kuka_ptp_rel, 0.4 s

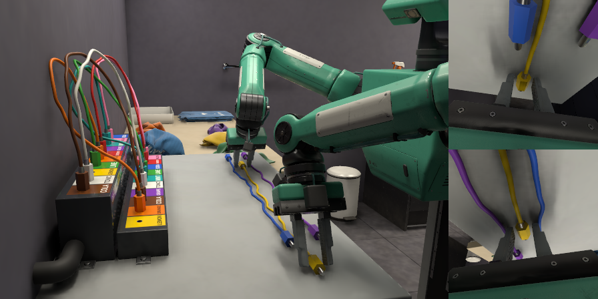R joints 119 34 -123 120 -82 93 -12, 478 -233 19, -1 -48 -88, 100 -2 0, 29. L joints 121 51 -127 122 -93 95 -26, 484 347 17, 1 47 -88, -100 1 0, 29. Torso joints 521. Base. Camera 727 880 335, -16 -96 -23, -99 17 0

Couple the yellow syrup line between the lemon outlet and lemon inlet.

R: PTP_REL {A1 0.67, A2 -0.51, A3 -0.70, A4 0.01, A5 0.43, A6 -0.54, A7 0.02}
R: GRIP(0.5)
L: PTP_REL {A1 -0.02, A2 -0.06, A3 0.05, A4 -0.08, A5 0.08, A6 0.04, A7 -0.03}
L: GRIP(0.5)
